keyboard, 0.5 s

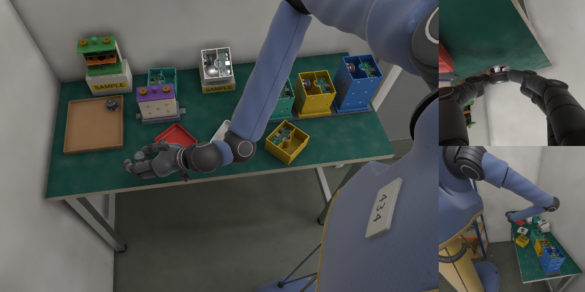R -259 913 510, -81 52 26, -43 -23 -87, 41, tips 0 -50 176, 15 1 170, -15 27 178. Base. Camera 980, -1 85 52, 100 1 0

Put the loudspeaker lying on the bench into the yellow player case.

> d99 r29 w12 k14 q1 l13 x14
